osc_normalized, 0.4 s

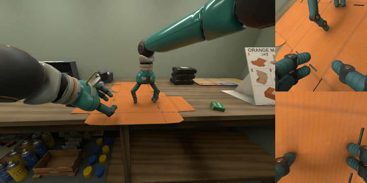R 610 -57 840, 0 0 -100, 15 -99 0, 78, tips 0 -48 146, 12 47 147, -12 47 147. L 499 83 892, 73 -34 -59, -66 -55 -51, 31, tips 0 25 146, 12 -24 146, -12 -24 146. Base. Head -2 23. Camera 200 -4 1055, 92 -4 -38, -4 -100 0

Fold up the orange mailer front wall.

[0.000, 0.000, 0.000, 0.000, 0.000, 0.000, -0.24, 0.000, 0.000, 0.000, 0.000, 0.000, 0.000, 0.000, 0.000, 0.000, -0.184, -0.148, -0.062, 0.096, -0.158, -0.423, 0.49, 0.000, 0.000, 0.000, 0.000, 0.000, 0.000, 0.000, 0.000, 0.000, 0.000, 0.000, 0.000, 0.000, 0.000]
